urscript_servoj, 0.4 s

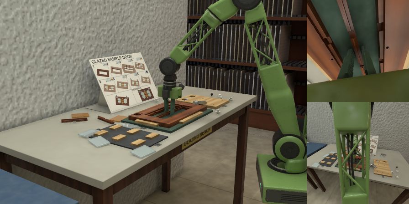R joints 6 15 124 0 41 -72, 619 -54 2, 0 0 -100, -92 39 0, 22. Torso joints 359. Base. Camera 364 1616 497, 19 -95 -25, -98 -20 0
servoj([0.0962, 0.2655, 2.1627, -0.0003, 0.7143, -1.2638])
rq_move(200)
set_torso([0.359])
set_base([0.000, 0.000, 0.0000])

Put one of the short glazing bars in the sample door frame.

servoj([0.0822, 0.2591, 2.1031, -0.0005, 0.7799, -1.2410])
rq_move(195)
set_base([0.000, 0.000, -0.0003])
